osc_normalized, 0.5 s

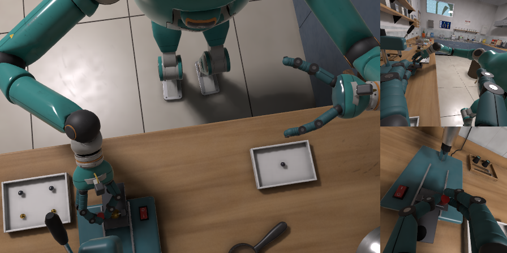R 637 -324 88, 82 -5 -58, 19 -92 34, 8, tips 0 -13 144, 12 9 144, -12 15 147. L 460 123 273, -16 -99 -7, -99 15 6, 126, tips 0 75 145, 12 -74 147, -12 -74 147. Camera 625 -123 960, -19 5 -98, 15 99 2

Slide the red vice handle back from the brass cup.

[0.000, -0.108, 0.000, 0.000, 0.000, 0.000, 1.00, 0.000, 0.031, -0.016, 0.000, -0.014, -0.009, 0.000, -0.011, -0.010, 0.000, 0.000, 0.000, 0.000, 0.000, 0.000, -1.00, 0.000, 0.000, 0.000, 0.000, 0.000, 0.000, 0.000, 0.000, 0.000]
